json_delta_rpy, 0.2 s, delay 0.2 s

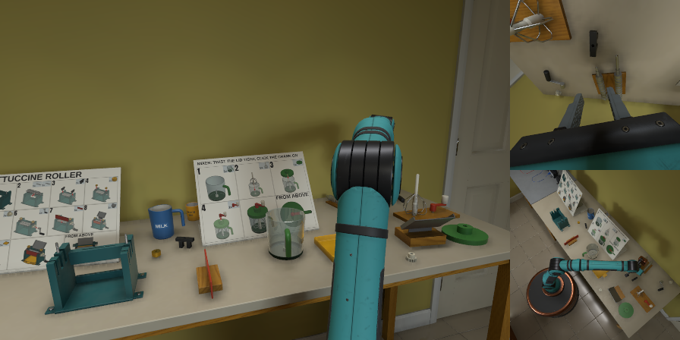R 590 -700 162, 36 -30 -88, 17 95 -25, 43. Base. Camera -181 274 472, 84 -49 -23, -51 -86 -3

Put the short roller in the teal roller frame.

{"arm": {"position": {"x": 31.6, "y": -12.1, "z": -21.7}, "rotation": {"roll": 3.7, "pitch": 0.7, "yaw": 0.2}}}
